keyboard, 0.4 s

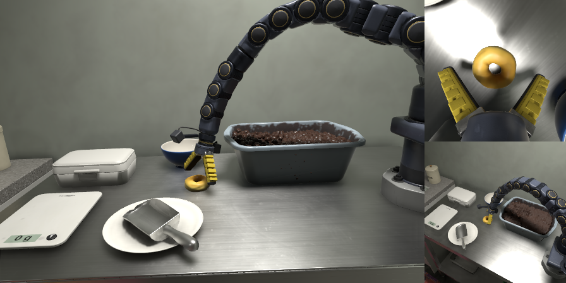R -49 299 701, -25 95 -16, -55 0 84, 85. Camera 330, -1 28 96, 100 4 0

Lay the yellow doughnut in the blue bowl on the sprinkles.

> a4 f14 s2 x1
